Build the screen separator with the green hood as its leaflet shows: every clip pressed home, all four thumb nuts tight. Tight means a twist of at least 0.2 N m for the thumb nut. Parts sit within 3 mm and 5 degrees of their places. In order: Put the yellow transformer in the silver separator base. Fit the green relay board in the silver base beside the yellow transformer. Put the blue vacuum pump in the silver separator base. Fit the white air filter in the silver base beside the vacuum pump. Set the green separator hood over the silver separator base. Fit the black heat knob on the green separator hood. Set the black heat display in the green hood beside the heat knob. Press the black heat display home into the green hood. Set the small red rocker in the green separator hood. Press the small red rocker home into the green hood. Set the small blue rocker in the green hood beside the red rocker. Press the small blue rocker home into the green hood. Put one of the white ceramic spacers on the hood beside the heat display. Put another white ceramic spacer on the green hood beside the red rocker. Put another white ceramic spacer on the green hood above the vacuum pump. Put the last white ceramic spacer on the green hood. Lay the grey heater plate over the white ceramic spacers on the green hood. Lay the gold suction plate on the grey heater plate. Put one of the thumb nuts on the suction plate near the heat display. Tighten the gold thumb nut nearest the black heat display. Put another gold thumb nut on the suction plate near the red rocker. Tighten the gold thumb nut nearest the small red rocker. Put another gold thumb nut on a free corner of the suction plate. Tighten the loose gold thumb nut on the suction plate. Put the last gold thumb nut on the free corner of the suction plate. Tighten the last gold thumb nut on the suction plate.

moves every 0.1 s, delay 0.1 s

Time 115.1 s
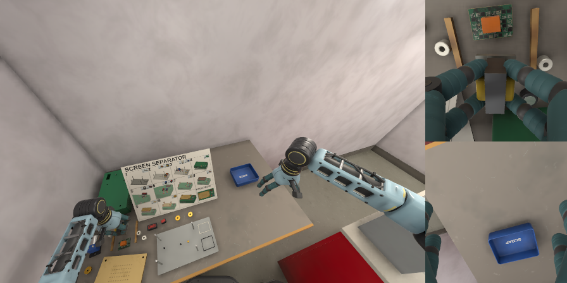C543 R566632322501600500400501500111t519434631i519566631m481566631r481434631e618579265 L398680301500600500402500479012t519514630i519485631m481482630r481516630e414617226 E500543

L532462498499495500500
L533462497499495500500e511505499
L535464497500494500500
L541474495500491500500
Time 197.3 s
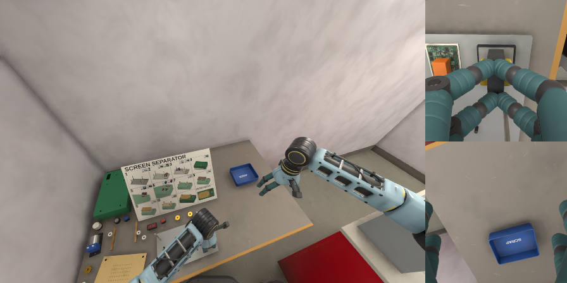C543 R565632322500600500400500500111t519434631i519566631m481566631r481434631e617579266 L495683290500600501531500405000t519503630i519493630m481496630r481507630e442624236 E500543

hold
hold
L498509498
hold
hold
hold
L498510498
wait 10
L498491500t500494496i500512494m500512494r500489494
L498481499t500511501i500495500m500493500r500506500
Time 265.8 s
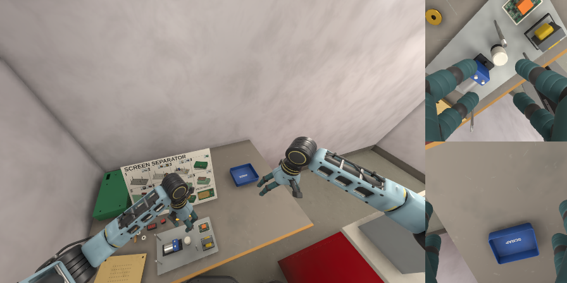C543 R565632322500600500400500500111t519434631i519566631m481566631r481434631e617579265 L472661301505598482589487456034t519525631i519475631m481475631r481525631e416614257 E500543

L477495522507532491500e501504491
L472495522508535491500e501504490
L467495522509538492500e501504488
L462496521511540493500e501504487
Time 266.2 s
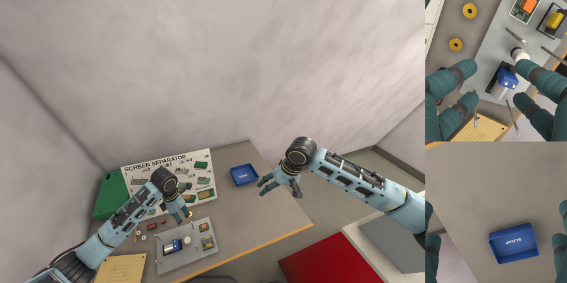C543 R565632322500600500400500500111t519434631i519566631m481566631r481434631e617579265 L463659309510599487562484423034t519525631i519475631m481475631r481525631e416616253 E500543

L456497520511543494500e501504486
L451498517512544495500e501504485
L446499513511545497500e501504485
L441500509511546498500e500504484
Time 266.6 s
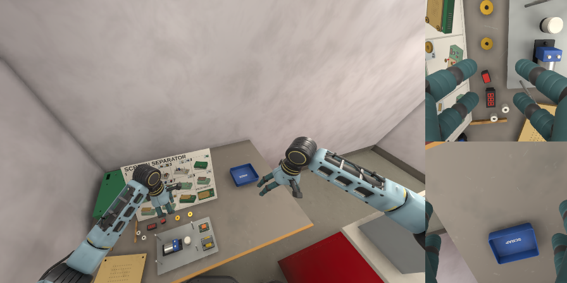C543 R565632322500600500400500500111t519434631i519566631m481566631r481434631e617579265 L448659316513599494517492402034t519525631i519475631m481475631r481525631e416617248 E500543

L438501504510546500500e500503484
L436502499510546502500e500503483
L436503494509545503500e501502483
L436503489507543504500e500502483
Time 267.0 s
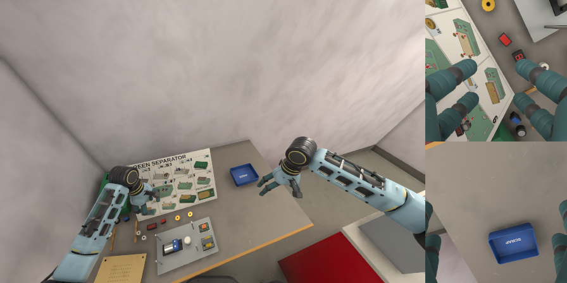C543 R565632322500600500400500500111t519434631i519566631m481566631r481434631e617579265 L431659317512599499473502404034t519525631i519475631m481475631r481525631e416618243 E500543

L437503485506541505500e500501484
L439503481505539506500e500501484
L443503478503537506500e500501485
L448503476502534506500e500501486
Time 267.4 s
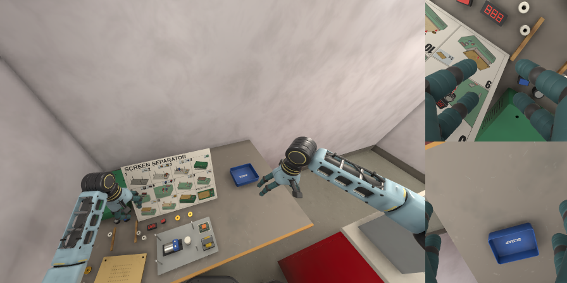C543 R565632322500600500400500500111t519434631i519566631m481566631r481434631e617579265 L408660312507600501429506430034t519525631i519475631m481475631r481525631e416618236 E500543

L453502476501531506500e500500488
L459501477500527505500e500500489
L465501479499523504500e500499491
L472501481499518504500e500500493
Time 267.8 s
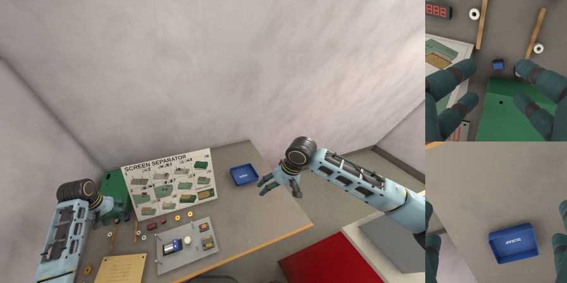C543 R565632322500600500400500500111t519434631i519566631m481566631r481434631e617579265 L396661306503600501412503453034t519525631i519475631m481475631r481525631e416618233 E500543

L479500485499514503500
L486500489499509502500e500500496
L492499494500505501500
L497500497500503501500
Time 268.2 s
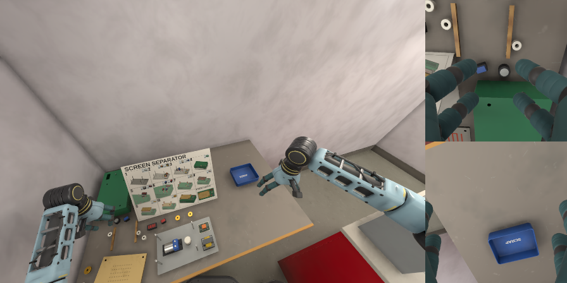C543 R565632322501600500400501500111t519434631i519566631m481566631r481434631e617579265 L388661301501600500405501468034t519525631i519475631m481475631r481525631e416618231 E500543

hold
hold
L500499499
hold
hold
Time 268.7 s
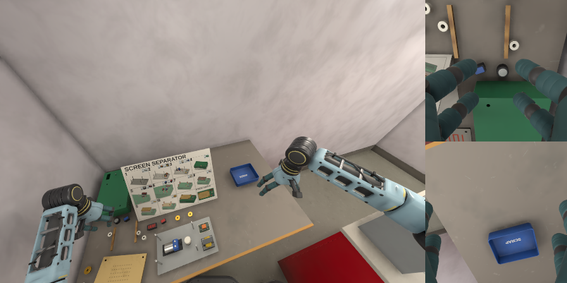C543 R565632322501600500400501500111t519434631i519566631m481566631r481434631e617579265 L388661301500600500405500469034t519525631i519475631m481475631r481525631e416618230 E500543

L491498510t500503500i500497500m500498500r500502500
L483496521t500515500i500485500m500486500r500514500
L476495530t500526500i500474500m500474500r500526500
L473494533t500534500i500465500m500465500r500535500
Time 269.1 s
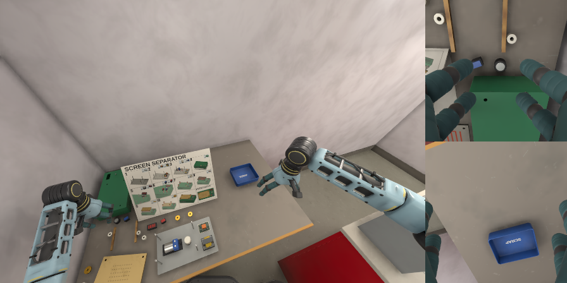C543 R565632322500600500400500500111t519434631i519566631m481566631r481434631e617579266 L384660307500600499405500469059t519538632i519463631m481464631r481536631e413617236 E500543

L472494534t500527500i500472500m500470500r500530500
L474494533t500516499i500481499
L482495523
hold
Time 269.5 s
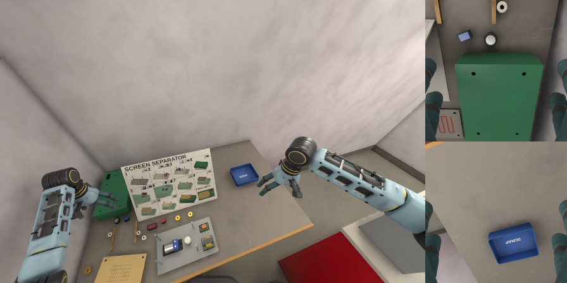C543 R565632322501600500400501500111t519434631i519566631m481566631r481434631e618579265 L377659316501600499405500469112t519565631i519436631m481435631r481565631e409614245 E500543

hold
hold
L500499499
hold
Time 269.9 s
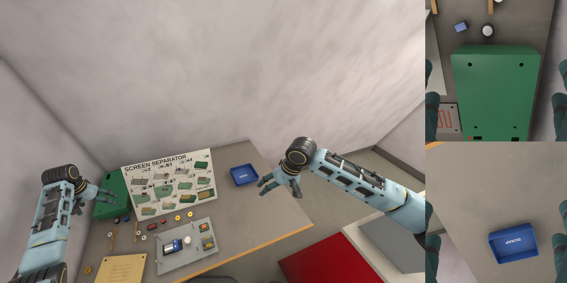C543 R565632322501600500400501500111t519434631i519566631m481566631r481434631e618579265 L375658318500600500405500469112t519566631i519434631m481434631r481566631e407612249 E500543

Lt500502499i500499499m500499499r500501499
Lt500510496i500491496m500491496r500509496
Lt500520489i500481489m500481489r500519489
Lt500524484i500476484m500476484r500524484
Lt500519486i500479485m500479485r500521485
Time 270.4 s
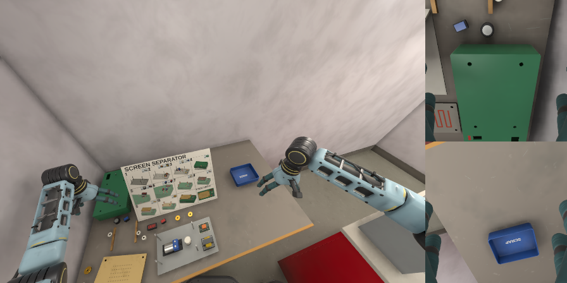C543 R565632322501600500400501500111t519434631i519566631m481566631r481434631e618579265 L375658318500600500405500469112t519575627i519426627m481426628r481574628e407612249 E500543

Li500487490
hold
hold
hold
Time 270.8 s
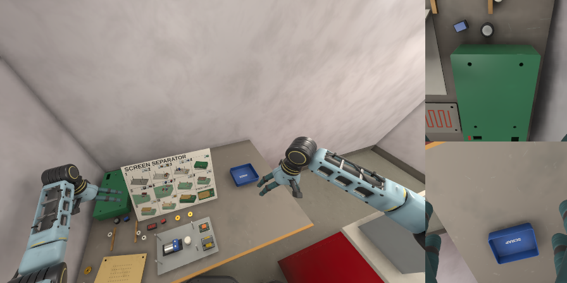C543 R565632322501600500400501500111t519434631i519566631m481566631r481434631e618579265 L375658318500600500405500469112t519594613i519406613m481405613r481595613e407612249 E500543

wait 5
L497493509
L494486520
L491480528
L490478531
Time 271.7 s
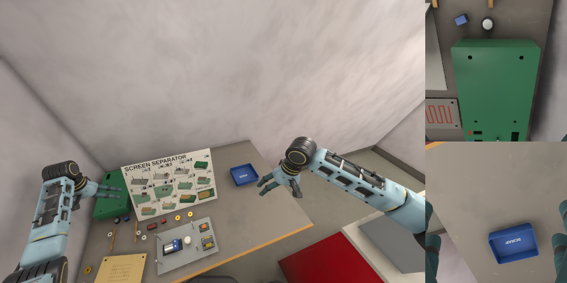C543 R565632322501600500400501500111t519434631i519566631m481566631r481434631e618579265 L373655323500600499405500469112t519594613i519406613m481405613r481595613e406610254 E500543

L490477531
L489475531
L489474530
L490474530
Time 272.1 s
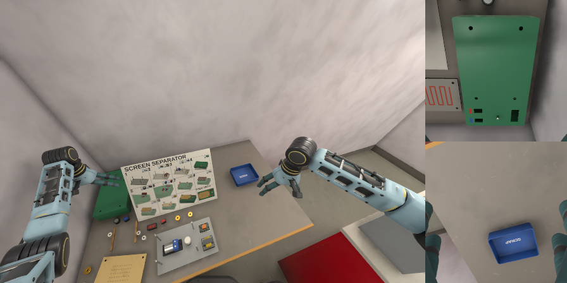C543 R565632321501600500400501500111t519434631i519566631m481566631r481434631e618579265 L370649332500600499405500469112t519594613i519406613m481405613r481595613e404604262 E500543

L490474531
L491475531
L490475531
L490476529
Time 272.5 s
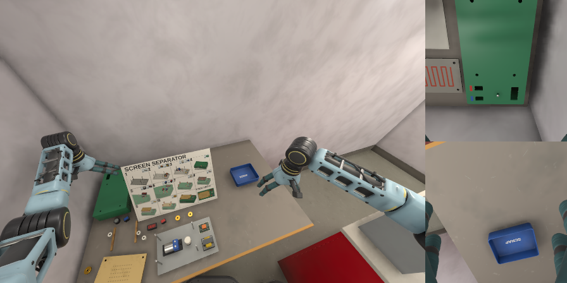C543 R565632321501600500400501500111t519434631i519566631m481566631r481434631e618579265 L367641343501600499405500469112t519594613i519406613m481405613r481595613e403595274 E500543

L493482521
L496489510
hold
hold
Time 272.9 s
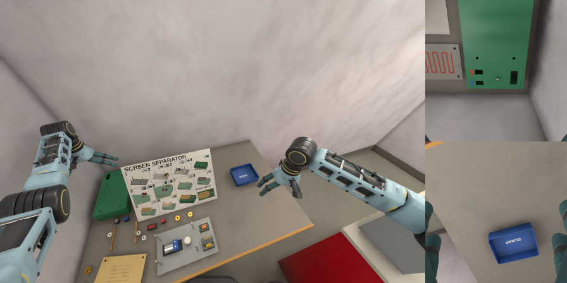C543 R565632321501600500400501500111t519434631i519566631m481566631r481434631e618579265 L364636349500600499405500469112t519594613i519406613m481405613r481595613e403584282 E500543

hold
hold
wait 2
L503499498
hold
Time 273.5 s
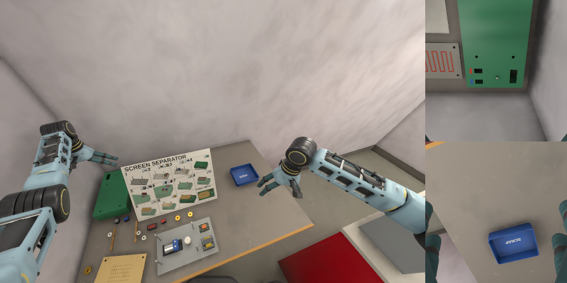C543 R565632321501600500400501500111t519434631i519566631m481566631r481434631e618579265 L364636349500600500405500469112t519594613i519406613m481405613r481595613e403584282 E500543

hold
hold
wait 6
R501501499 L501500498
R501505499e499506501 L501504498e502503503
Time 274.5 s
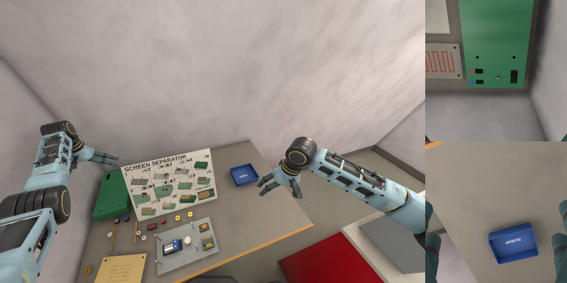C543 R565632321501600500400501500111t519434631i519566631m481566631r481434631e618579265 L365636349500600500405500469112t519594613i519406613m481405613r481595613e403584282 E500543

R500511499e499513501 L501511498e502510503
R500519499e499520501 L501519499e502517503
R500526499e499525501 L501526499e502522503
R501531499e499528501 L501530499e502524502
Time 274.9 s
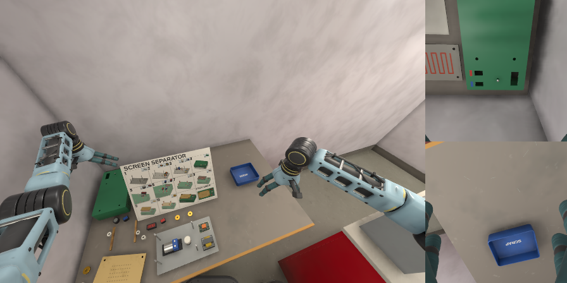C543 R565632321501600500400501500111t519434631i519566631m481566631r481434631e618580265 L365637349500600500405500469112t519594613i519406613m481405613r481595613e404585283 E500543

R501530498e499528501 L501529499e501525502
R501528498e499528501 L500528498e500526501
R500527498e499528501 L500526498e500526501
R500527499e499528501 L501527498e501526501
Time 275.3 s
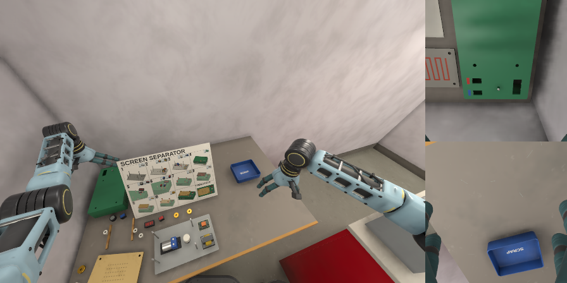C543 R566634321501600500400501500111t519434631i519566631m481566631r481434631e618580265 L365638349500600500405500469112t519594613i519406613m481405613r481595613e404585283 E500543

R500526499e499527502 L501525498e501525502
R501526499e499527501 L501526499e501525502
R501526499e499528501 L501526498e500526502
R501526499e499528501 L501526498e500526501
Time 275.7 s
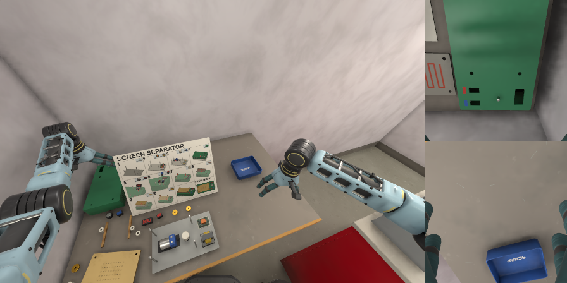C543 R565634321501600500400501500111t519434631i519566631m481566631r481434631e618580265 L365638350500600500405500469112t519594613i519406613m481405613r481595613e404585283 E500543

R500526499e499528501 L501525498e500525501
R500526499e499527501 L501526498e501524502
R500525499e499526501 L501524499e501523502
R500525499e499526501 L501524499e501523502
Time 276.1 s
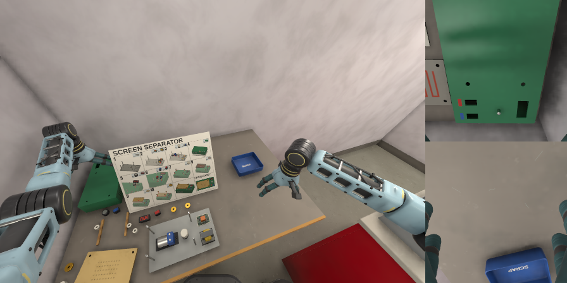C543 R565634321501600500400501500111t519434631i519566631m481566631r481434631e617581265 L365638349500600500405500469112t519594613i519406613m481405613r481595613e404585283 E500543

R500524499e500526501 L500523499e500524502
R501522499e500526502 L500522498e500525501
R501517499e500523502 L500517498e500523501
R501511499 L501510498
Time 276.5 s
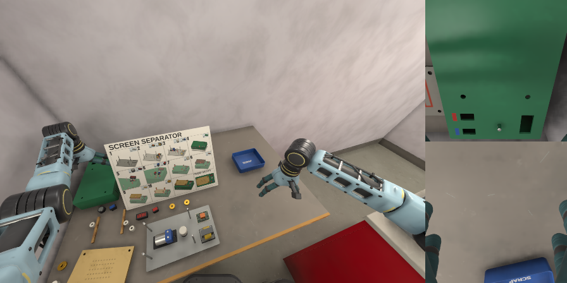C543 R565633321501600500400501500111t519434631i519566631m481566631r481434631e618580265 L365637349500600500405500469112t519594613i519406613m481405613r481595613e404585283 E500543

hold
hold
R500500498
hold
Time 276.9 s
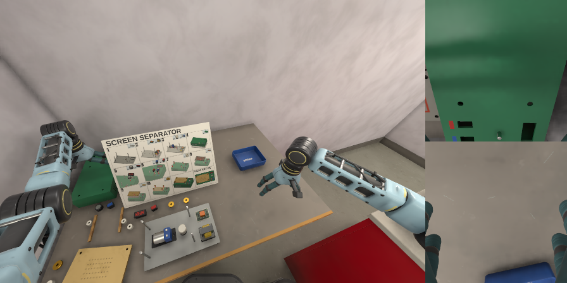C543 R565632321501600500400501500111t519434631i519566631m481566631r481434631e618579265 L365636349500600500405500469112t519594613i519406613m481405613r481595613e404584283 E500543

R500500499
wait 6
L501500499
L501502499
L501505499
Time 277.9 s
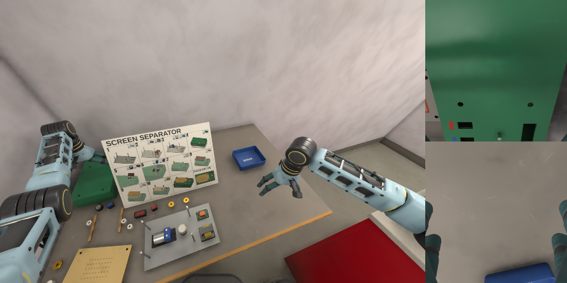C543 R565632321501600500400501500111t519434631i519566631m481566631r481434631e618579265 L365636349500600500405500469112t519594613i519406613m481405613r481595613e404584283 E500543

L500506498
L500507498
L501507498500499500500
L501507498
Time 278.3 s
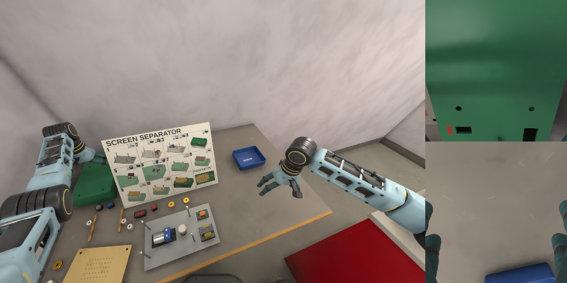C543 R565632321501600500400501500111t519434631i519566631m481566631r481434631e618579265 L365639349500600500405500469112t519594613i519406613m481405613r481595613e404584283 E500543

L501507498
L500507498
L500507498
L501507498
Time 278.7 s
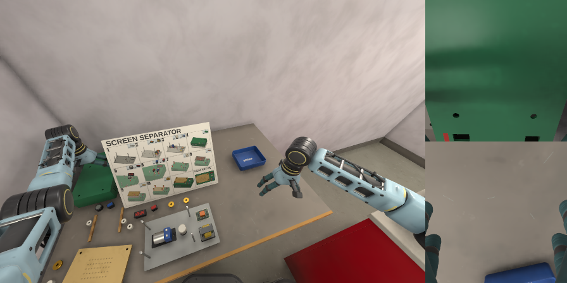C543 R565632321501600500400501500111t519434631i519566631m481566631r481434631e618579265 L365641349500600500405500468112t519594613i519406613m481405613r481595613e404584283 E500543

L501506498
L501506499
L501507499
L501506498
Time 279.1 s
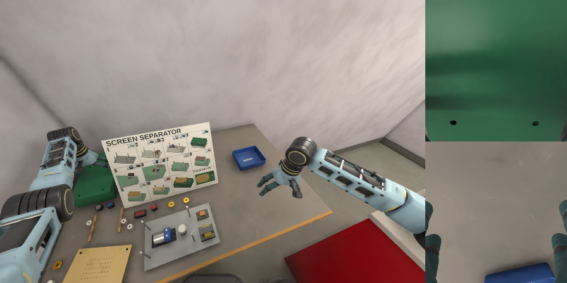C543 R565632321501600500400501500111t519434631i519566631m481566631r481434631e618579265 L365644349500600500405500468112t519594613i519406613m481405613r481595613e404584283 E500543

hold
hold
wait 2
Lt500494504i500506504m500506504r500494504
hold
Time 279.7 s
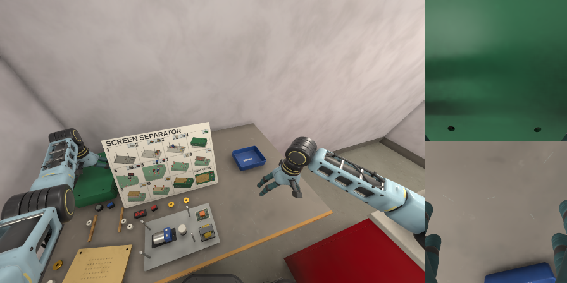C543 R565632321501600500400501500111t519434631i519566631m481566631r481434631e618579265 L365645349500600500405500468112t519594613i519406613m481405613r481595613e405585283 E500543

Li500506504
Lt500494504i500506504m500505503r500495503
Lt500494503i500506503m500506503r500494503
Lt500494503i500506503m500506503r500494503
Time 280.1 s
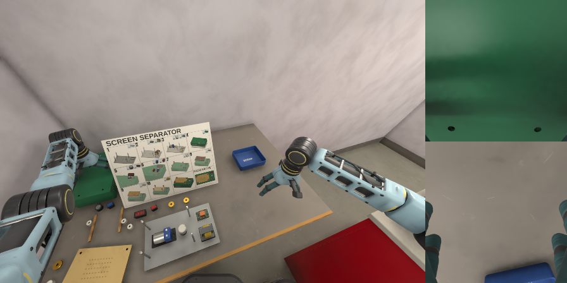C543 R565632321501600500400501500111t519434631i519566631m481566631r481434631e618579265 L365645349500600500405500468112t519585619i519414619m481413618r481587618e405585283 E500543

Lt500501499i500499499m500501500r500494503
Lt500497502i500505503m500505503r500496503
Lt500495503i500508505m500507504r500494504
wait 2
Li500507504m500506504
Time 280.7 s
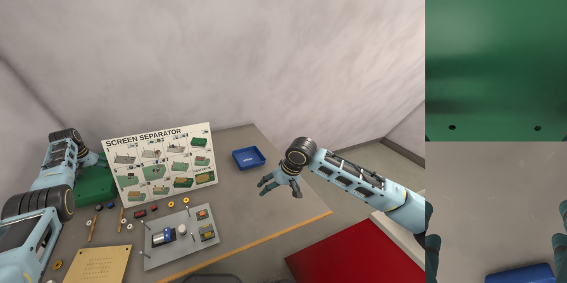C543 R565632322501600500400501500111t519434631i519566631m481566631r481434631e617579265 L365644349500600500405500468112t519583620i519416620m481416620r481583621e404585283 E500543

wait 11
L500499499
L500498499m500507504r500495503
L500496499
L500495499
L500495499
L500495498
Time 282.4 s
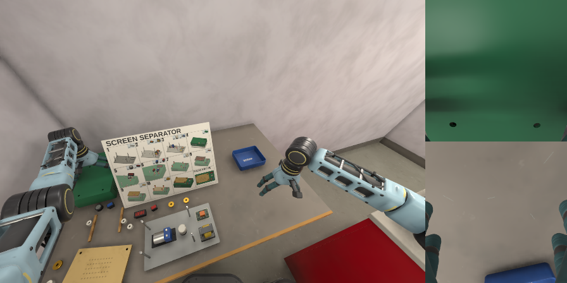C543 R565632321501600500400501500111t519434631i519566631m481566631r481434631e617579265 L365643349500600500405500468112t519582621i519418621m481418621r481582621e404584283 E500543

L500495498
L500495498
hold
Li500505503r500498501
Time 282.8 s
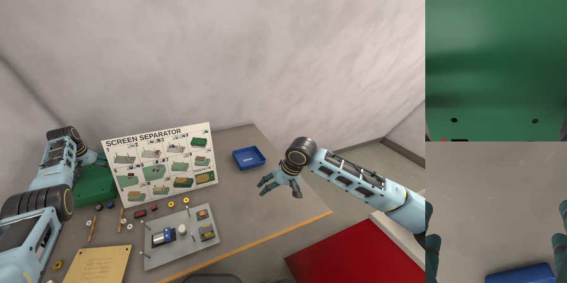C543 R565632321501600500400501500111t519434631i519566631m481566631r481434631e618579265 L365642349500600500405500468112t519580622i519419622m481419622r481580622e404584283 E500543

Lt500494503i500509505m500508504r500495503
hold
hold
Lr500496502
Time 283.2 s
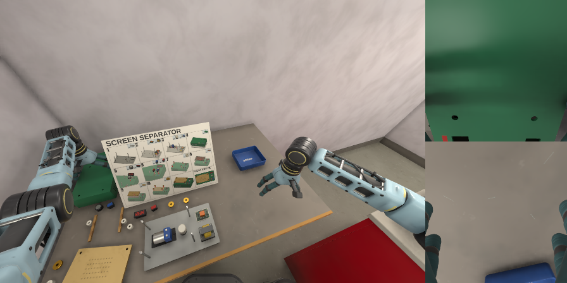C543 R565632322500600500400500500111t519434631i519566631m481566631r481434631e617579265 L364641350500600500405500468112t519577624i519422624m481422623r481578624e404584283 E500543

Lm500506503r500494503
Lr500494503
Lt500497502r500494503
hold
Lt500497502i500506503m500505503
L500500499500500500500t500495503i500508504m500507504r500493504
Lt500494503i500509504m500508504r500491504
Lt500493504i500511505m500510505r500489505
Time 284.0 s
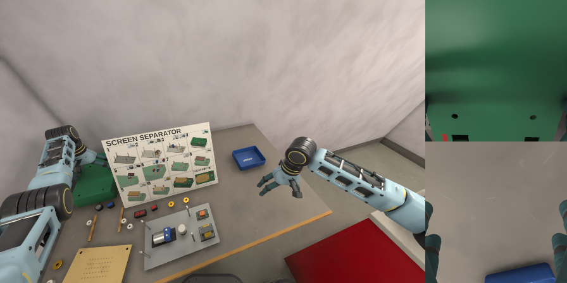C543 R565632322500600500400500500111t519434631i519566631m481566631r481434631e617579265 L364641350500600500405500468112t519576625i519424625m481425625r481576625e404584284 E500543

Lt500492504i500511505m500511505r500488505
Lt500492504i500512505m500511505r500487505
Lt500491504i500513505m500513505r500486505
Lt500484506i500521507m500520507r500479507
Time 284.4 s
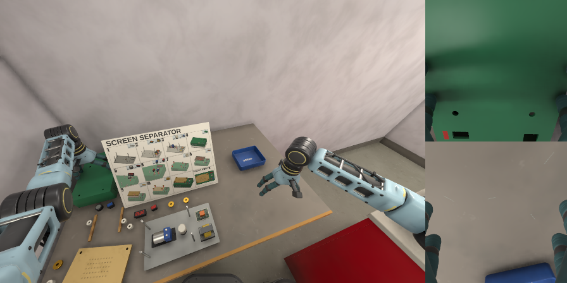C543 R565632322500600500400500500111t519434631i519566631m481566631r481434631e617579266 L364640350500600500405500468112t519569629i519433629m481433629r481567629e403583284 E500543

Lt500480505i500526506m500526506r500474506
Lt500487503i500518504m500517504r500483504
Lt500508497i500495498m500494498r500506498
Lt500527489i500474489m500473489r500527489
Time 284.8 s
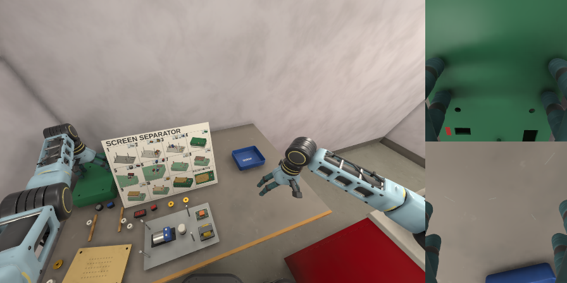C543 R565632322500600500400500500111t519434631i519566631m481566631r481434631e616579266 L364639350500600501405500468092t519555633i519446633m481447634r481554633e403583285 E500543

Lt500529487i500469486m500468486r500531486
Lt500521489i500471484m500471484r500530484
Lt500508494i500479486m500480485r500520486
Li500492494m500491493r500507495
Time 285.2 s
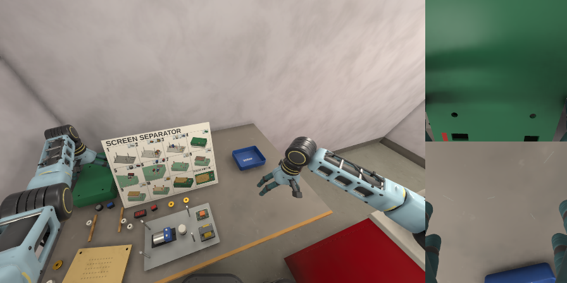C543 R565632322501600500400501500111t519434631i519566631m481566631r481434631e618579265 L364641350500600500405500468112t519583621i519419622m481418622r481582622e404584283 E500543

Li500500499m500501500r500499501
Li500502501m500501501r500498501
hold
Lt500502499
